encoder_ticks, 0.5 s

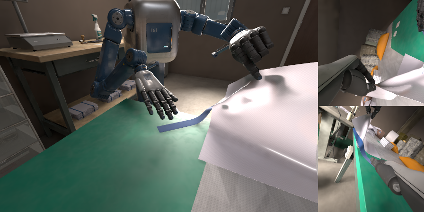R joints 10 24 -21 135 14 -89 23, 598 -158 696, 14 3 -99, 97 21 14, 42, tips 79 147 106, 38 204 137, 6 218 145, -25 206 138, -57 175 121. L joints 66 47 -68 117 18 -49 20, 838 124 915, 76 12 -64, -47 77 -42, 0, tips 18 -57 177, 24 -74 179, 9 -64 89, -14 -61 80, -31 -59 72. Torso joints 188. Camera 1182 -334 1062, -83 27 -49, 31 95 0
2159,2324,1812,3584,2207,1032,2310,42,79,147,106,38,204,137,6,218,145,-25,206,138,-57,175,121,2804,2588,1278,3377,2252,1487,2271,0,18,-57,177,24,-74,179,9,-64,89,-14,-61,80,-31,-59,72,188

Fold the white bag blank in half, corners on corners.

2160,2326,1812,3584,2208,1032,2308,42,79,147,106,38,203,137,6,217,145,-25,205,138,-57,175,121,2822,2587,1276,3374,2281,1479,2255,0,23,-71,173,26,-59,174,9,-64,89,-14,-62,79,-30,-59,72,188
